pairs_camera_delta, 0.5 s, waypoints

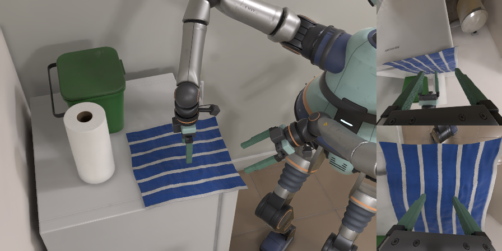R -4 73 1384, 0 67 74, 16 73 -67, 68. L 171 91 1317, -80 42 43, 3 74 -67, 80. Camera 1113, 1 -67 -74

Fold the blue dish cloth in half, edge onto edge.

R: position x=-72 y=-20 z=+2 rotation rx=-0.4 ry=+24.5 rz=+26.6 grip=-41 | L: position x=-22 y=+13 z=+17
